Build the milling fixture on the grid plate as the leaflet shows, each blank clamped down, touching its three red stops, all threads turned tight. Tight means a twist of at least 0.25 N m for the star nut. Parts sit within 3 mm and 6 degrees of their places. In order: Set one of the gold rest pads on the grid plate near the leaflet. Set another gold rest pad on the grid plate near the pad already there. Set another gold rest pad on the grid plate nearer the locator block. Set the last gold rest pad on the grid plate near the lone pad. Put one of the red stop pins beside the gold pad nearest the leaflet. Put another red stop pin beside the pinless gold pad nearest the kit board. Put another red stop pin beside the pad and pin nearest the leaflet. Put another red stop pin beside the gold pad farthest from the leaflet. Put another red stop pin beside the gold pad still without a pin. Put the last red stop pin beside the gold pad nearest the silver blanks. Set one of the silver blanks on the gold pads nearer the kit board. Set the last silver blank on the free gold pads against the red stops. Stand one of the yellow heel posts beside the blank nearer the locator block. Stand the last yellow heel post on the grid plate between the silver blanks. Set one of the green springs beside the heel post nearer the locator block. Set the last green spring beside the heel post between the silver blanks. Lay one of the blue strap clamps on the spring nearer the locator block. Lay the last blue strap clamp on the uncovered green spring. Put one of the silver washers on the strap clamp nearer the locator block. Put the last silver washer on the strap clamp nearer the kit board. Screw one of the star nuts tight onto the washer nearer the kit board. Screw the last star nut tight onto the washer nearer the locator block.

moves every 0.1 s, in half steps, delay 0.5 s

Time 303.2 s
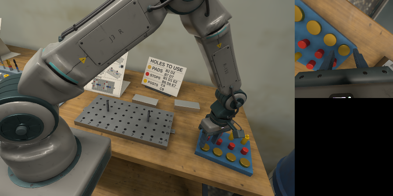C536 R569627353500600500407500464048e513501343

hold
hold
hold
R500500500500500500476
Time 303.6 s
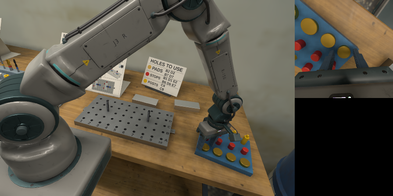C536 R569633354500600500407500464048e515504344

hold
hold
hold
hold
hold
